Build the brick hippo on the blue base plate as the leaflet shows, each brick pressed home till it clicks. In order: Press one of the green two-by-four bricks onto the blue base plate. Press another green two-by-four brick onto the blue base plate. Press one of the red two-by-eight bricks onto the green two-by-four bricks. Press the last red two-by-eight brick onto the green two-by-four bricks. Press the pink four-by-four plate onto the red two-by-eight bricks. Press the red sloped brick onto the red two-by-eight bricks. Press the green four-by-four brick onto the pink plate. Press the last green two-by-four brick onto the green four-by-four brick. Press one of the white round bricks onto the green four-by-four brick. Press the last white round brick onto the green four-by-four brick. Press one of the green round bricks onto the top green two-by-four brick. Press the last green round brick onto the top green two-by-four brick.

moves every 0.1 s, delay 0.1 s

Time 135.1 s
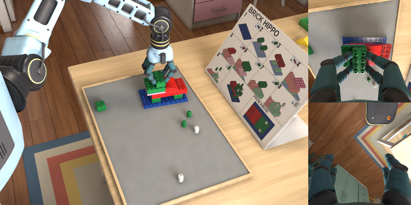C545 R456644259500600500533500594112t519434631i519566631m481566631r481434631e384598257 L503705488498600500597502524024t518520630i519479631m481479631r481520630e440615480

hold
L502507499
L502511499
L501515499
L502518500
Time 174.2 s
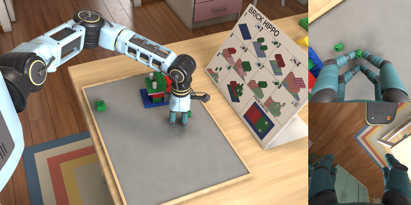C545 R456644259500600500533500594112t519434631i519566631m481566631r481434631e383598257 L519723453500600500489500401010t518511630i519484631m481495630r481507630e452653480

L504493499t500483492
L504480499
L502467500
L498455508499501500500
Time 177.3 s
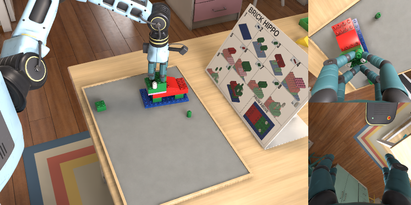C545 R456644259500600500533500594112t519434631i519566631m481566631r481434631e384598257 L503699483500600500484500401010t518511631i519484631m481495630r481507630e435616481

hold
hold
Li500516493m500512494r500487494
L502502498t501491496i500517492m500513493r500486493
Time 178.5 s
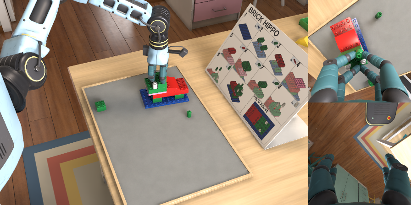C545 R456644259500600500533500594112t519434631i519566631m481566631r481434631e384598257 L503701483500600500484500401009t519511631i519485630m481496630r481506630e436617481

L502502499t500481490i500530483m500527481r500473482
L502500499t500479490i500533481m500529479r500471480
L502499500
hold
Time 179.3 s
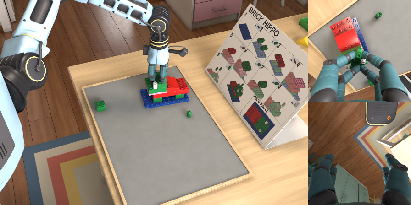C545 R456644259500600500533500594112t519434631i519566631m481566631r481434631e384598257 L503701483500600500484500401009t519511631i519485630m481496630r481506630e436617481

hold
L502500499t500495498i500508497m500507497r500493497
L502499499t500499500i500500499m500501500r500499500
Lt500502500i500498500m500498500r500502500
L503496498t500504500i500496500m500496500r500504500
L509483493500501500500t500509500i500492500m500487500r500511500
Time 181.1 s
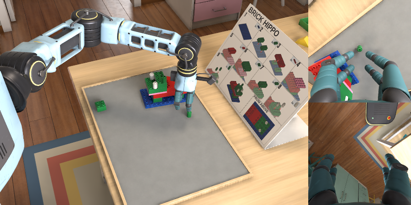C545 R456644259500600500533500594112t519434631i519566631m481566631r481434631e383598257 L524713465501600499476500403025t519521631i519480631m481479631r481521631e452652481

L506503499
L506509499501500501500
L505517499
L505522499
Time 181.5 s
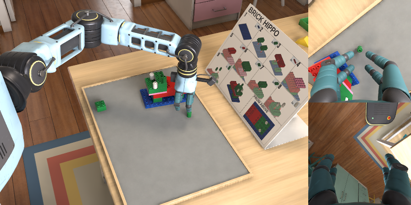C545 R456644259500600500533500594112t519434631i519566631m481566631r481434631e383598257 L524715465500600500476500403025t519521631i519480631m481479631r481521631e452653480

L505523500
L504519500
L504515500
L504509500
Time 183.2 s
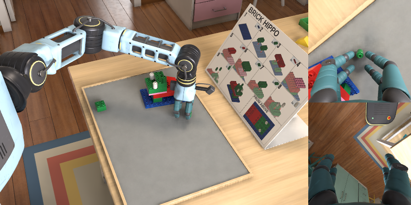C545 R456644259500600500533500594112t519434631i519566631m481566631r481434631e383598257 L524723465500600500476500403021t519519631i519481631m481481631r481519632e453657479

Lt500495500i500505500m500504501r500494500
Lt500495500i500505500m500504501r500494500
Lt500497500i500503500m500505500r500494500
Lt500501500i500500499m500506500r500494500
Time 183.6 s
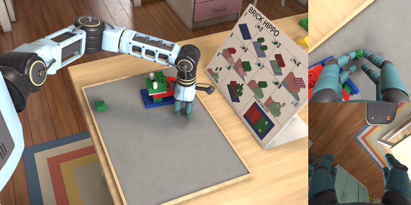C545 R456644259500600500533500594112t519434631i519566631m481566631r481434631e383598257 L524723465500600500476500403012t519514632i519485632m481485632r481512632e453657479

Lt500501499m500506499r500494499
Lm500506499r500495499
Li500501500m500505500
Li500501500m500505500r500498500
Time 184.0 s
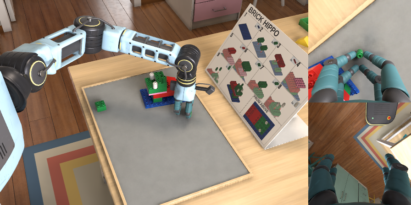C545 R456644259500600500533500594112t519434631i519566631m481566631r481434631e383598257 L524723465500600500476500403014t519515631i519485631m481492631r481506631e453657479

Lt500497499i500505498m500505498r500495498
Lt500490496i500516493m500515492r500484492
L504499499t500483492i500525487m500523485r500475484
L504494499t500482492i500526486m500525483r500473482
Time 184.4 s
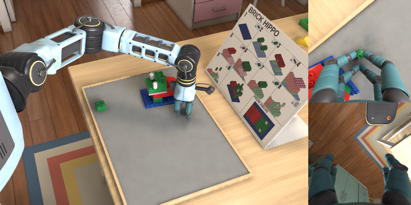C545 R456644259500600500533500594112t519434631i519566631m481566631r481434631e383598257 L524723465500600500476500403010t519514630i519487630m481494631r481505631e453657479

L505481499
L505467500i500526486
L503452503500499500500
L498444507
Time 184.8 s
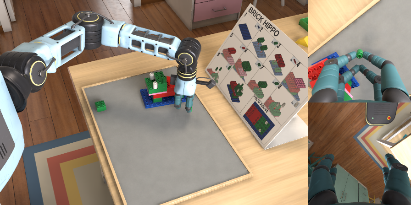C545 R456644259500600500533500594112t519434631i519566631m481566631r481434631e383598257 L524715465501600500476500403009t519513630i519487630m481494630r481504630e453654480

L488445518500498501500
L477451530500497502500
L468462543500496502500
L462472549499496501500
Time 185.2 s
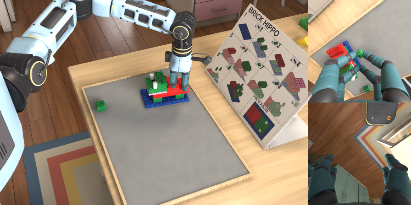C545 R456644259500600500533500594112t519434631i519566631m481566631r481434631e383598257 L518696472500600501478501402009t519513630i519487630m481494630r481504630e448629481

L460480552499496501500
L461488550500496501500
L470502540
L480514526
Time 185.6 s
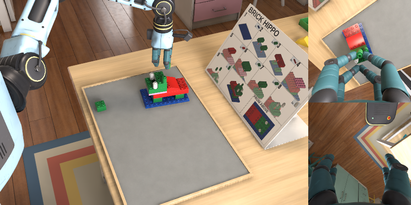C545 R456644259500600500533500594112t519434631i519566631m481566631r481434631e384598257 L505689490500600500483500402009t519512630i519487630m481494630r481504630e436615480

L491516513
hold
hold
L501501500
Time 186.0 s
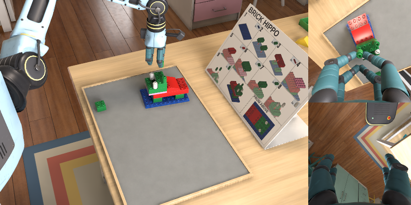C545 R456644259500600500533500594112t519434631i519566631m481566631r481434631e384598257 L501694495499600500483500401009t519512630i519487630m481494630r481504630e433615481

hold
L501502500
L502510500
L502518499
L502518499
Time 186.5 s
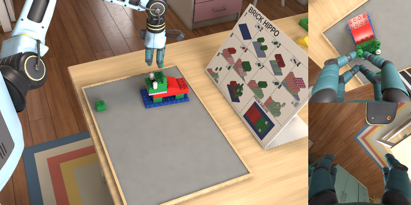C545 R456644259500600500533500594112t519434631i519566631m481566631r481434631e384598257 L501695495499600500483500401009t519512630i519487630m481494630r481504630e433615481

L501512499
L501507500
L501505499
hold
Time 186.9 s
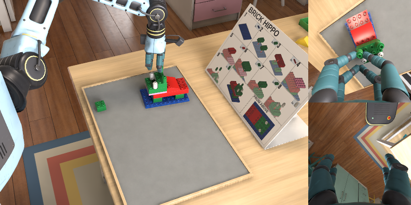C545 R456644259500600500533500594112t519434631i519566631m481566631r481434631e384598257 L500699495499600500483500401009t519512630i519487630m481494630r481504630e434616481

L502502499
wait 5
L503501499
hold
hold
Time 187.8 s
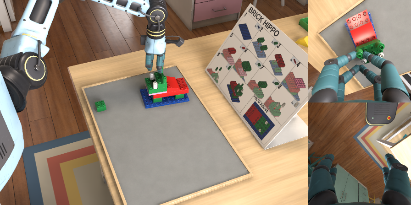C545 R456644259500600500533500594112t519434631i519566631m481566631r481434631e384598257 L501700495499600500483500401009t519512630i519487630m481494630r481504630e434617482

hold
L501501499
L501502499
L501504500
L501506500
L501508500
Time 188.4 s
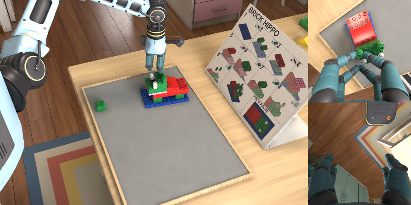C545 R456644259500600500533500594112t519434631i519566631m481566631r481434631e384598257 L501700495499600500483500401009t519512630i519487630m481494630r481504630e434617482

L501509500
L501509500
hold
L501505500
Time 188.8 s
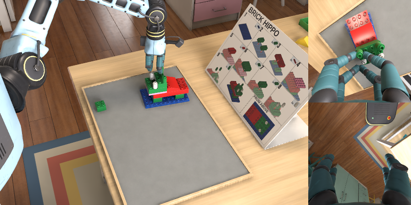C545 R456644259500600500533500594112t519434631i519566631m481566631r481434631e384598257 L501701495500600501483501401009t519512630i519487630m481494630r481504630e434617482

L501502500
hold
hold
hold
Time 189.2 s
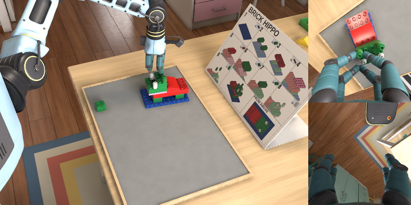C545 R456644259500600500533500594112t519434631i519566631m481566631r481434631e384598257 L501700495500600500483500401009t519513630i519487630m481494630r481504630e434617482

L501505500t500481491i500530483m500528481r500470479
L502507500t500479489i500532480m500531478r500468476
L501509500i500533479m500531477r500467475
L501511500
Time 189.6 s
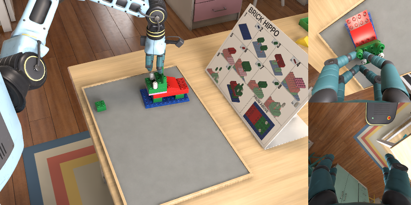C545 R456644259500600500533500594112t519434631i519566631m481566631r481434631e384598257 L501700495500600500483500401008t519512629i519487630m481495630r481504630e434617482

L501511500
hold
hold
hold
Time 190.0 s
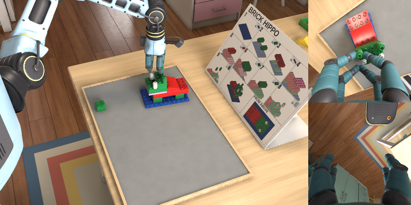C545 R456644259500600500533500594112t519434631i519566631m481566631r481434631e384598257 L501701495501600501483501401008t519512629i519487630m481495630r481504630e434617482

L501506500
L501502500
L501501500
hold
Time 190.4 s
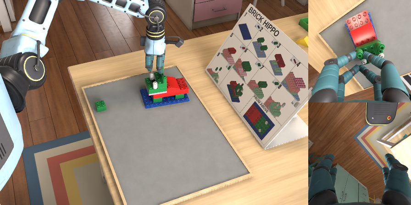C545 R456644259500600500533500594112t519434631i519566631m481566631r481434631e384598257 L501700495500600500483501401008t519512629i519488630m481495630r481504630e434617482

hold
hold
L501500500
L501499500
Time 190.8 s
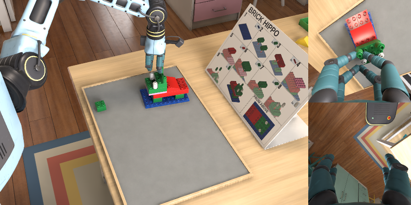C545 R456644259500600500533500594112t519434631i519566631m481566631r481434631e384598257 L501700495500600500483500401008t519512629i519487630m481495630r481504630e434617482

hold
hold
hold
L502502499
hold
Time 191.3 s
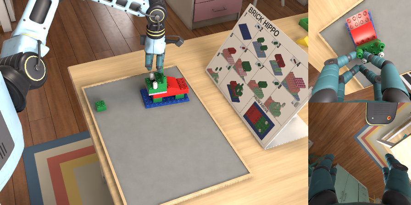C545 R456644259500600500533500594112t519434631i519566631m481566631r481434631e384598257 L500700495499600500483500401008t519512629i519487630m481495630r481504630e434617481

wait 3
L502501499
hold
L502502499
L502503499
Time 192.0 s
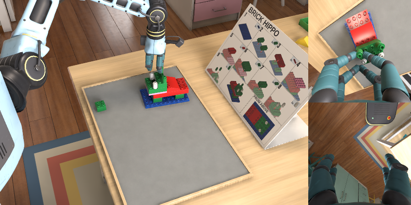C545 R456644259500600500533500594112t519434631i519566631m481566631r481434631e384598257 L501700495499600500483500401008t519512629i519487630m481495630r481504630e434617482

L502505499
L502507499
L502509500
L501509500
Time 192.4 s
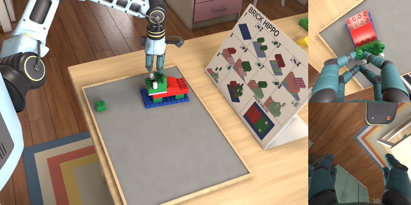C545 R456644259500600500533500594112t519434631i519566631m481566631r481434631e384598257 L501701495500600501483500401008t519512629i519487630m481495630r481504630e434617482

hold
L501505500
L501502500
L501501499
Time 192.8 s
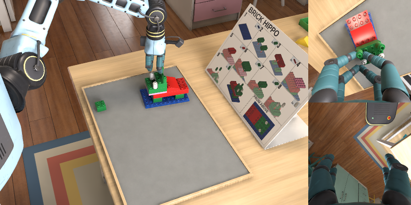C545 R456644259500600500533500594112t519434631i519566631m481566631r481434631e384598257 L501701495500600501483501401008t519512629i519487630m481495630r481504630e434617482

hold
L502502499
hold
hold
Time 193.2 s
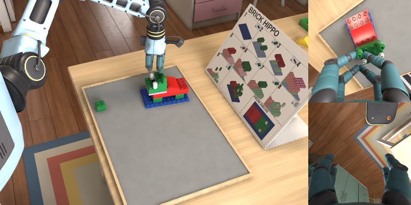C545 R456644259500600500533500594112t519434631i519566631m481566631r481434631e384598257 L501700495499600500483500401008t519512629i519487630m481495630r481504630e434617482

Lt500484493i500526486m500525484r500474483
L502501499t500494498i500509497m500509496r500490496
L501500500t500501500i500499500m500499500r500501500
L501500500500500500500t500503500i500497500m500497500r500503500
Lt500505500i500496500m500495500r500505500
